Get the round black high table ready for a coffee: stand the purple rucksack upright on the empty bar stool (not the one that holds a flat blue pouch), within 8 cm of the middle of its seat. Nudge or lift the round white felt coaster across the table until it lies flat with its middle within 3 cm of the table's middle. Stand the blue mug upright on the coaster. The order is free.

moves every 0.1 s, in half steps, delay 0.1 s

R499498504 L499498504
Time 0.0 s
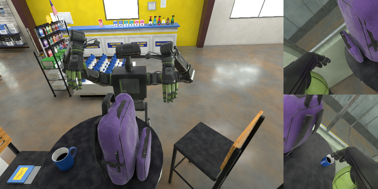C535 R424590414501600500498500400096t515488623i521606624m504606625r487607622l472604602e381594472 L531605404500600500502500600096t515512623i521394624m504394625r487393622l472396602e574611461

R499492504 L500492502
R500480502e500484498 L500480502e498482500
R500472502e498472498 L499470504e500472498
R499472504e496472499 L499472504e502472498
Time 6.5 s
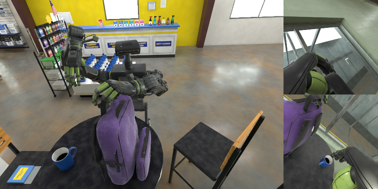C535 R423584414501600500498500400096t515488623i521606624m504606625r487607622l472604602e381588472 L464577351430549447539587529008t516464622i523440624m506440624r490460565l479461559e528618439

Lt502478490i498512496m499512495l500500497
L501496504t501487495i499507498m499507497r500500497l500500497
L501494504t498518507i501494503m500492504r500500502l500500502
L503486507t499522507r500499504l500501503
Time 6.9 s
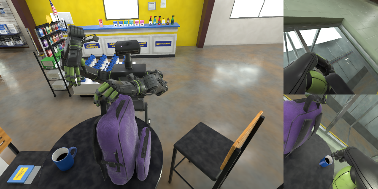C535 R423584414501600500498500400096t515488623i521606624m504606625r487607622l472604602e381588472 L464576351430548447539587529000t516455620i523444624m505446622r490460562l479461556e527617439

L506480509498500502500t499522506m501492503
L514478513t500513502r500500502l500500502
L524478513500498502500
L534476515t501500500
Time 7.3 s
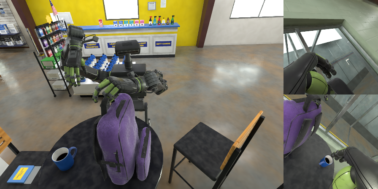C535 R423584414501600501498501400096t515488623i521606624m504606625r487607622l472604602e381588472 L467572351430547447538588528027t514481626i524439626m506438625r490460566l479461560e528616440

L537472518t501495499
L532466525t501490499
L524460531t501485499
L516462532t501482498
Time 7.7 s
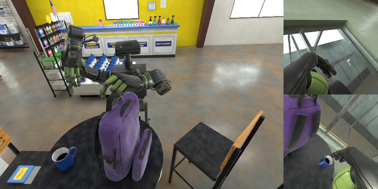C535 R424584414501600501498501400096t515488623i521606624m504606625r487607622l472604602e381588472 L472569353429546446537589528028t515482626i524439626m506438625r490460566l479461560e533616440

L512468529t501481498
Lt500481497
L506490511t500481497
L505494507t500482496
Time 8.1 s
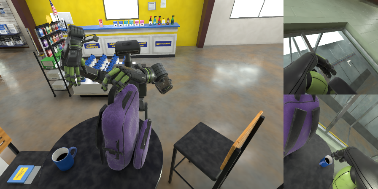C535 R423584415501600500498500400096t515488623i521606624m504606625r487607622l472604602e381588472 L474565356429546446537589527019t515473625i524439626m506438625r490460566l479461560e534615440

Lt500483496
hold
Lt501486496
hold
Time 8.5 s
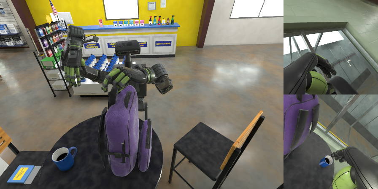C535 R423584414501600501498501400096t515488623i521606624m504606625r487607622l472604602e381588472 L474565355429546446536589528014t514467624i524439626m506438625r490460566l479461560e534615440

hold
Lt502489498
hold
Lt501490498
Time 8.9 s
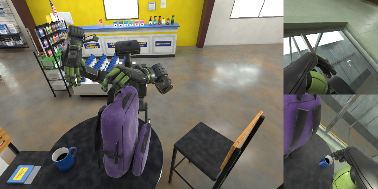C535 R423584414501600501498501400096t515488623i521606624m504606625r487607622l472604602e381588472 L474565356429546446536589527013t516466624i524439626m506438625r490460566l479461560e534615440

Lt500490498
hold
Lt500490498
hold
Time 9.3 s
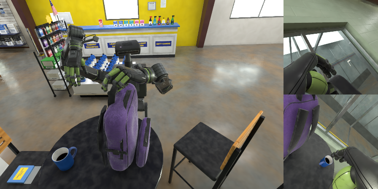C535 R423584414501600500498500400096t515488623i521606624m504606625r487607622l472604602e381588472 L474565356429546446536589527014t515468625i524439626m506438625r490460566l479461560e534615440

hold
hold
hold
hold
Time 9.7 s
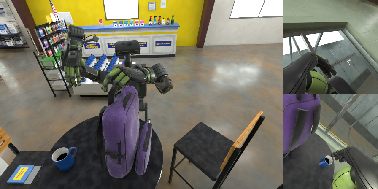C535 R423584414501600501498501400096t515488623i521606624m504606625r487607622l472604602e381588472 L474565355429546446536589527014t515468625i524439626m506438625r490460566l479461560e534615440

hold
hold
Lt501489497
hold
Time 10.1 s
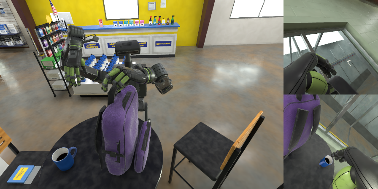C535 R423584414501600501498501400096t515488623i521606624m504606625r487607622l472604602e381588472 L474565356429546446536589527014t515468625i524439626m506438625r490460566l479461560e534615440

hold
Lt500489497
hold
hold
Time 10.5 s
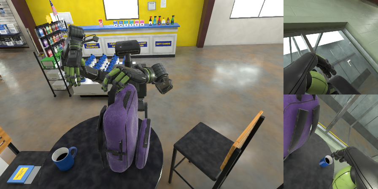C535 R423584414501600500498501400096t515488623i521606624m504606625r487607622l472604602e381588472 L474565356429546446536589528014t515468624i524439626m506438625r490460566l479461560e534615440

hold
hold
hold
hold
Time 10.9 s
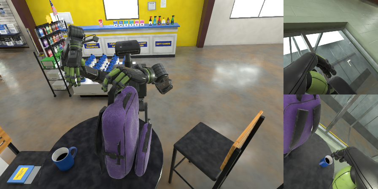C535 R423584414501600501498501400096t515488623i521606624m504606625r487607622l472604602e381588472 L474565355429546446536589527013t515467624i524439626m506438625r490460566l479461560e534615440

Lt501490498
Lt501491498
hold
hold
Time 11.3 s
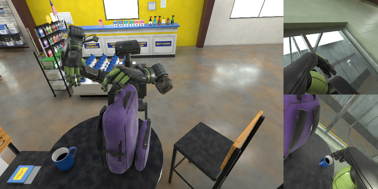C535 R423584414501600500498500400096t515488623i521606624m504606625r487607622l472604602e381588472 L474565356429546446536589527015t515468624i524439626m506438625r490460566l479461560e534615440

hold
hold
hold
hold
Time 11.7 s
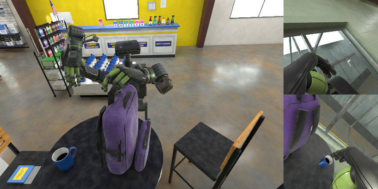C535 R423584414501600501498501400096t515488623i521606624m504606625r487607622l472604602e381588472 L474565356429546446536589528015t515468624i524439626m506438625r490460566l479461560e534615440

hold
hold
Lt500489497
hold
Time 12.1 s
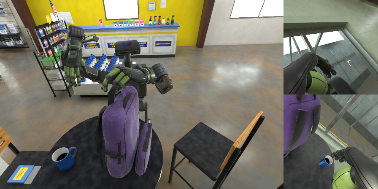C535 R423584414501600501498501400096t515488623i521606624m504606625r487607622l472604602e381588472 L474565356429546446536589527015t515468624i524439626m506438625r490460566l479461560e534615440

hold
Lt500489498
hold
hold
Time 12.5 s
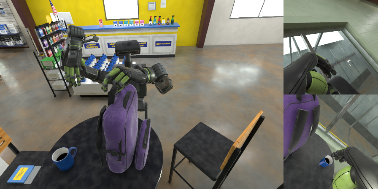C535 R423584414501600500498500400096t515488623i521606624m504606625r487607622l472604602e381588472 L474565356429546446536589528015t515469625i524439626m506438625r490460566l479461560e534615440

Lt500488497
hold
Lt500487497
Lt501488497
